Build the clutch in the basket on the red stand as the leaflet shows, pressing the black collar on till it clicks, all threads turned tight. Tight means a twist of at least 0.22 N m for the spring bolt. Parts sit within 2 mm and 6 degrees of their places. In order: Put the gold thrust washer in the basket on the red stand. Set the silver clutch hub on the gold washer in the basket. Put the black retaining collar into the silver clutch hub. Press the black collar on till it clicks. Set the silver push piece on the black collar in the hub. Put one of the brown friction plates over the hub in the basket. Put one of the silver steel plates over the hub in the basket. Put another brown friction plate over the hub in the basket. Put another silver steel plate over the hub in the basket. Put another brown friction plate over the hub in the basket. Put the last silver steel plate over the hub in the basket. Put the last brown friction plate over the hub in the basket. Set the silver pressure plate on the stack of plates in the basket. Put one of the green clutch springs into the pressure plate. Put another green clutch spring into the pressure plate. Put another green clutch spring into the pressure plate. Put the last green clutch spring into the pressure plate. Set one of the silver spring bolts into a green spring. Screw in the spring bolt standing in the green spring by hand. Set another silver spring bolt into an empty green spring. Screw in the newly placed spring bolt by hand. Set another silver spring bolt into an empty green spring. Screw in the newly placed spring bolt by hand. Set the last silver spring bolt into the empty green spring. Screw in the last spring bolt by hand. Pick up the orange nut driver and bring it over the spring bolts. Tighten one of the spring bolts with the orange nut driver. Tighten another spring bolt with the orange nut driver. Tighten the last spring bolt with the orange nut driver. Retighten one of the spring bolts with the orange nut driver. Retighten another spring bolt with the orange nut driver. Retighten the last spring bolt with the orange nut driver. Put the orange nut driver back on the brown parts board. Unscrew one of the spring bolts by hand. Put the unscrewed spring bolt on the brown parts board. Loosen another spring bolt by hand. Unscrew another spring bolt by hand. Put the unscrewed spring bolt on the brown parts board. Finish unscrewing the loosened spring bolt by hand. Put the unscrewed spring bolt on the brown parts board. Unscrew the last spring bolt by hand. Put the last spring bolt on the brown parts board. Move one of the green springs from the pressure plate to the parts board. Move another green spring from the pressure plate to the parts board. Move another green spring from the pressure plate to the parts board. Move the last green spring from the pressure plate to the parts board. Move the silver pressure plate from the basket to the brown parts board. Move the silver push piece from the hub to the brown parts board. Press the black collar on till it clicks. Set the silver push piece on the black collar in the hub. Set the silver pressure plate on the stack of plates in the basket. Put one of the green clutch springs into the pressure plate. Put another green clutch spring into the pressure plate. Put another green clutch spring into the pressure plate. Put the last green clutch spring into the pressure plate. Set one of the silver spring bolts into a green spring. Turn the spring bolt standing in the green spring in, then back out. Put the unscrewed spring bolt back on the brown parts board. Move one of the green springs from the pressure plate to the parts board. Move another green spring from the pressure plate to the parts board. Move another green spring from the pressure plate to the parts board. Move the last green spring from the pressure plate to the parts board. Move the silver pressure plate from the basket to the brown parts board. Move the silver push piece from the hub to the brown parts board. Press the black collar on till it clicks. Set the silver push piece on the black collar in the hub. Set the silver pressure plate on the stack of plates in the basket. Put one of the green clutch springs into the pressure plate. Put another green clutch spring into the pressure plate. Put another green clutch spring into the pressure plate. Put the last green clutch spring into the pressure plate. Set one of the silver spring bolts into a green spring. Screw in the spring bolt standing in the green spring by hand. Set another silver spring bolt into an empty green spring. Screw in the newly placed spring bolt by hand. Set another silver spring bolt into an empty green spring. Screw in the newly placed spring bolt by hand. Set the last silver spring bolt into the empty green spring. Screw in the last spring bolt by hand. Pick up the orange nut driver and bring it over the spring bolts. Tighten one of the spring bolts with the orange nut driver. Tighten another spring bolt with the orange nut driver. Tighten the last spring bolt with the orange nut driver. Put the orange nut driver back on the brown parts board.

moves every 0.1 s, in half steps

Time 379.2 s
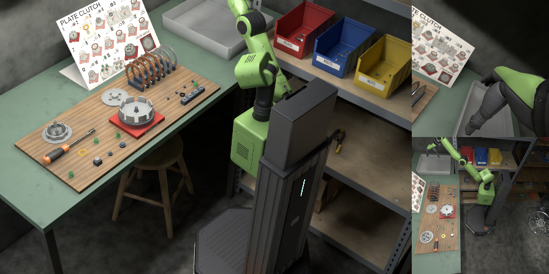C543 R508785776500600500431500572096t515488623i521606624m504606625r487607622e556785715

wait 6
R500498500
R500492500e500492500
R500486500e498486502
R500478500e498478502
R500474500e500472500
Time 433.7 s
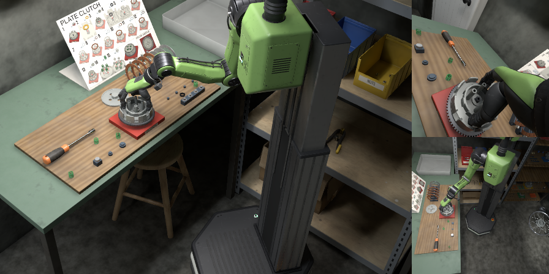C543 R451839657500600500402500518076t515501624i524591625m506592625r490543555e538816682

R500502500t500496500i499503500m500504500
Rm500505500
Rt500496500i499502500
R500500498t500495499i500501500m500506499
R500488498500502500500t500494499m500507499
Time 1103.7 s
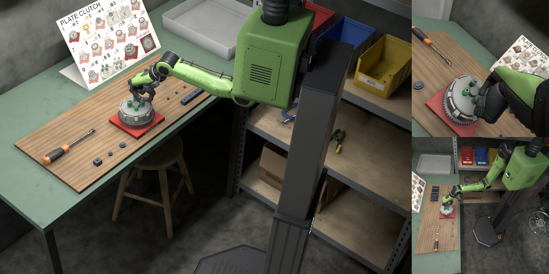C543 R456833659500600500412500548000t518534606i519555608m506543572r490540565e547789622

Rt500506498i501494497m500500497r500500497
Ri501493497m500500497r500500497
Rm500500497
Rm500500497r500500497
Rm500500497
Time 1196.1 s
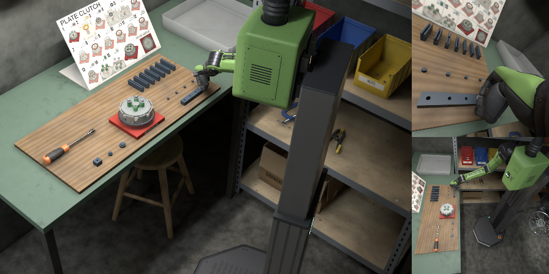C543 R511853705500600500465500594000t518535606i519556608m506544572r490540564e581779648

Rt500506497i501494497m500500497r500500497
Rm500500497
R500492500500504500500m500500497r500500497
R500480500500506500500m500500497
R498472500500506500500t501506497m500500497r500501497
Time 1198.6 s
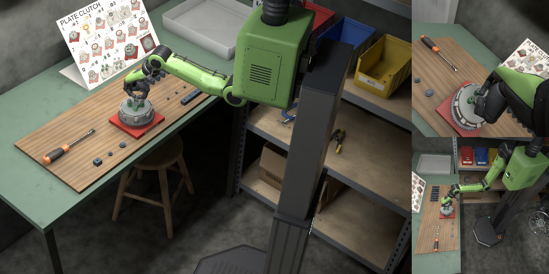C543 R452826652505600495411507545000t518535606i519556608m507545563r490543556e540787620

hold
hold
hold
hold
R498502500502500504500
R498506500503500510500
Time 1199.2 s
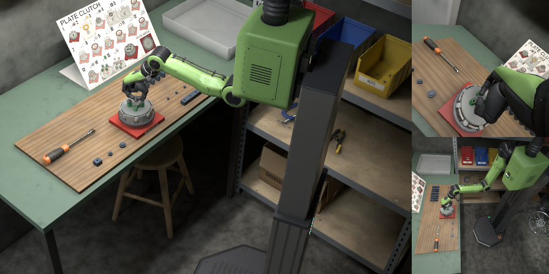C543 R451826652503600494411506545000t518535606i519556608m507545563r490543556e540787619

R500510498505500514500
R500512498505502518500
R500510498507502522500
R500510498507502522500
R502508496507502520500
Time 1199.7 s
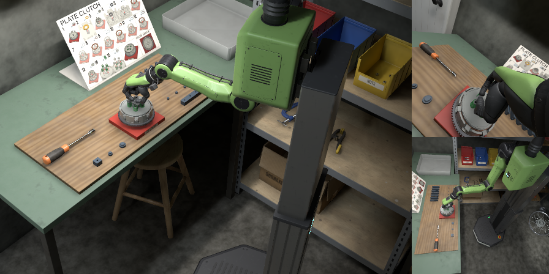C543 R450829651488599500412489545000t518535606i519556608m507545563r490543556e547789616

R502506496505502520500
R502508498505500514500
R502508498502500508500
R502506498
R502506498
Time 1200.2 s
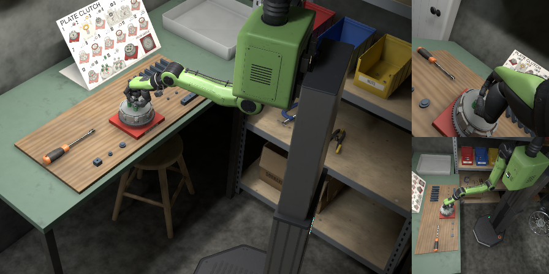C543 R450831651478597503413479545000t518535606i519556608m507545563r490543556e551790614

R504504498
R506502498
R504502498498500496500
R498502500495502490500
R496500502493502486500
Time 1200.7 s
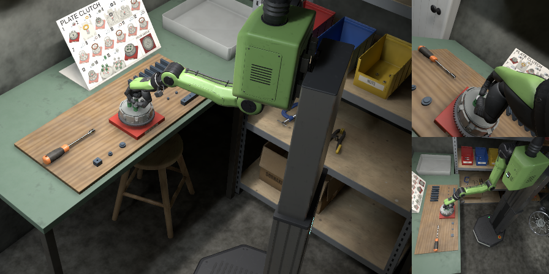C543 R451831651480598501413482546000t518535606i519555608m507545563r490543556e551790615

R496500502493502484500
R494500502491502482500
R494500502491502482500
R496500502491502484500t500506497
R498500502493502484500i501493497
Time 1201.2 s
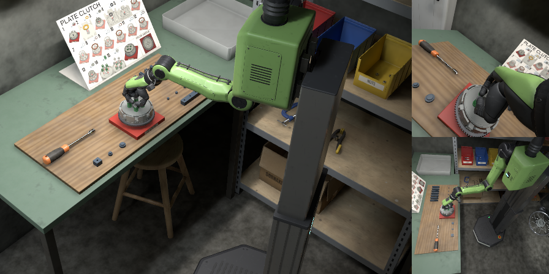C543 R450832651494600494413498548000t518535606i519555608m507545563r490543556e544788618

R498500502493502486500
R498502502495502488500
Ri501494497
R500502500
R500502500500500500500
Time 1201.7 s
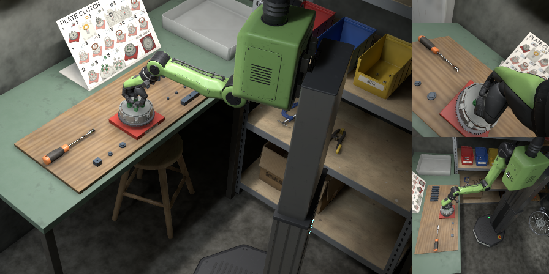C543 R450832651502600490413507549001t518534607i519555608m507545563r490543556e539787619

hold
hold
R500492500
R500482500500500502500
R500474500502500504500
R502476498502500504500t501504499i501497499
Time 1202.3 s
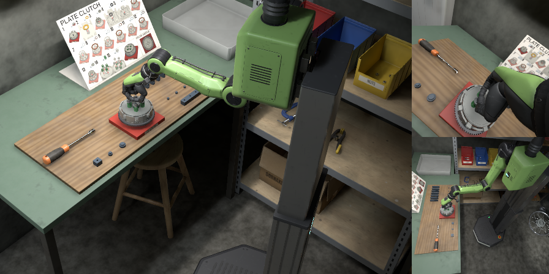C543 R450828651501600491413505549000t518539604i520551606m507545563r490543556e540787619

R500484498t500500502i500500502m500499511r500497510
Rt500502502
Rt499503501
Rt500504500
Rt500502498i500497498
Rm500500498r500501498
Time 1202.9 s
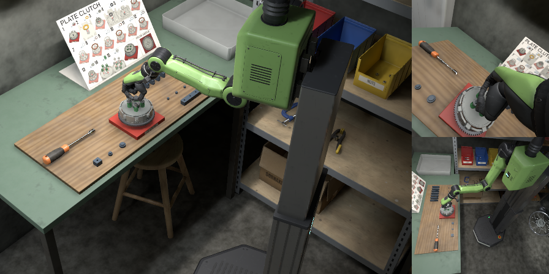C543 R450827651500600491413504549000t517540607i519552608m507544574r490540566e540787619

Rm500500497r500500497
R500500500t501502499m500500497r500500497
Rm500500497r500500497
Rr500501498
hold
Rt500501499i500500499
Rt500496501i499506500m499500502r500499503
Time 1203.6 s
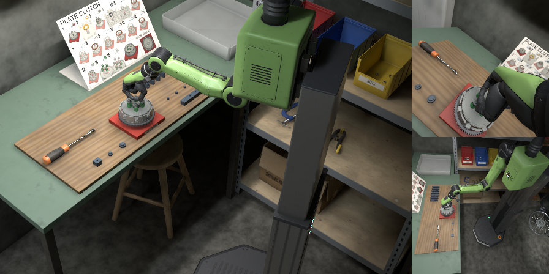C543 R450827651500600491413504549000t517540606i519551607m507544569r490541561e540787619

Rt500492501i499511501r500499505
Rt500492502i498511501m500500502
Rt500494500i499507500m500500502
Rm500500502
Rt500499499m500500502
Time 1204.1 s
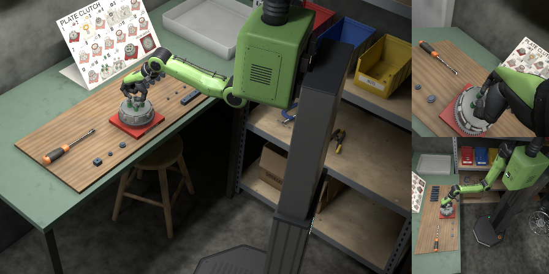C543 R450827651500600491413504549008t517531606i518563608m506544573r490540566e540787619

Rm500500502
R500502500502498500500
R502504502504494502500
R502508502506492502500
R502508502508490502500
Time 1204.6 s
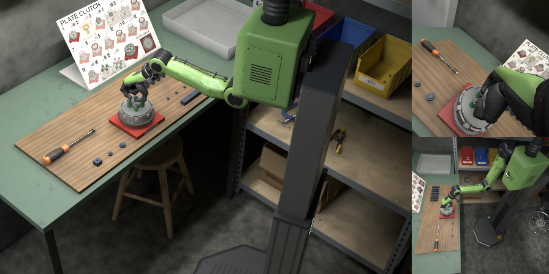C543 R450828652500600495411502546008t517531606i518564608m506543574r490540566e541788619

R500510502508490502500
R500510502510490501500
R500512500508492502500
R500514500504494500500
R502514500
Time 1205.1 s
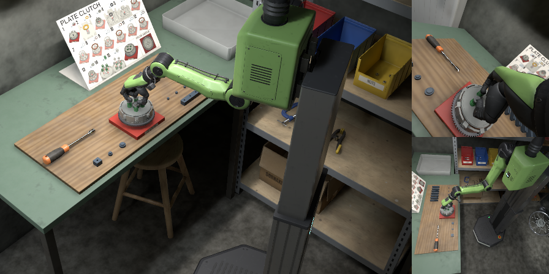C543 R451831652499600500408499539008t517531606i518564608m506543574r490540566e542788618

R500510500
R500506500
hold
R500500500
hold
Rt500501500i500499500
Rt500505500i500495500
hold
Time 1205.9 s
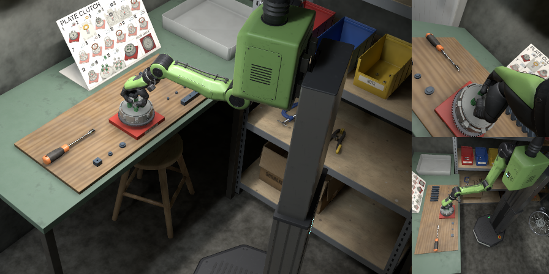C543 R451832652499600500408499539004t517533606i518561608m506543574r490540566e542788618

Ri500495500
Rt500497500i500495500
Ri500495500
Ri500495500
Ri501495500
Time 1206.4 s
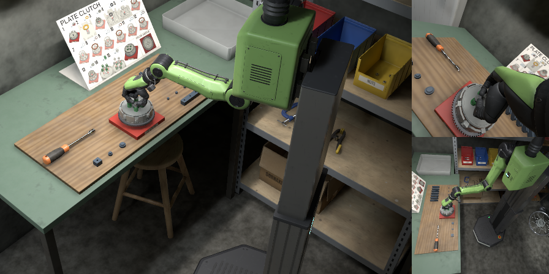C543 R451832652499600500408499539003t517531606i519555608m506543574r490540566e542788618

Rt500502499i500498498
Rt501505498i501497497m500500497r500500498
Rr500500497
Rt501504499i501496498m500500497
Rm500500497r500500497
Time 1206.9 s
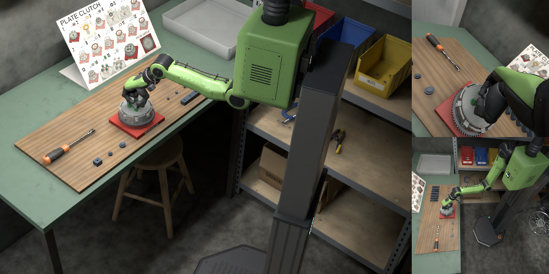C543 R451832652499600500408499539000t518534606i519554608m506544571r490540563e542788618

Rt500504498i501494497m500500497r500500497
Ri501493496m500500497
Rt500505497m500500497r500500497
hold
Rm500500497r500501497
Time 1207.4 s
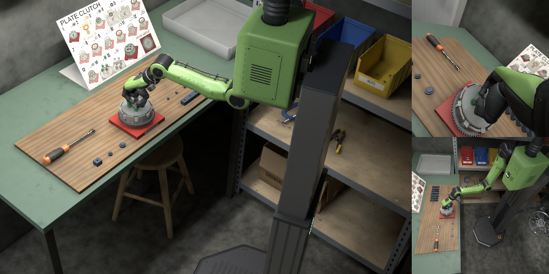C543 R451832652499600500408499539000t517534606i519554608m506544566r490540559e542788618

hold
hold
Rm500501498r500501499
hold
hold
Rr500501499
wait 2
Rt501505498i501495498m500500501r500500501
Rt500500499i500503499m500500502r500499502
Rt500498500i501505500m500500503r500499503
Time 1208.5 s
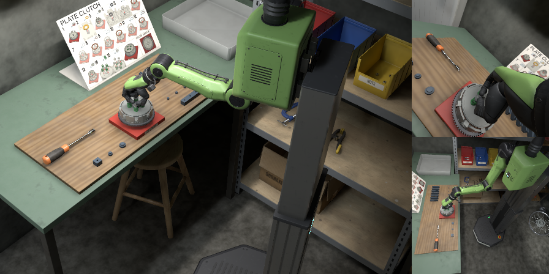C543 R451832652500600500408499539001t517534606i519556607m506545564r490542557e542788618

Rt497498500i503504500
Rt494499501i506501501m500500502r500500502
Rt491501500i507497500m500500502r500500502
Rt493502500
Rt497503499i501495499m500500502
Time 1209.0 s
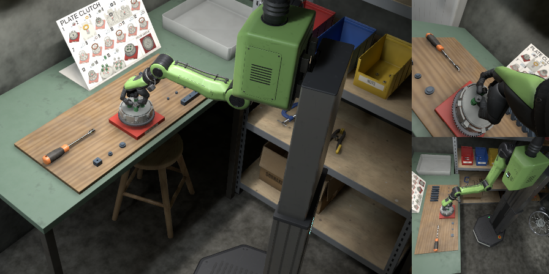C543 R451832652499600500408499539001t508534606i527556608m506545568r490542560e542788618

Rt503506499i497493498r500499501
Rt506509498i495491497
Rt507506498
Rt506505498m500500501r500500501
hold
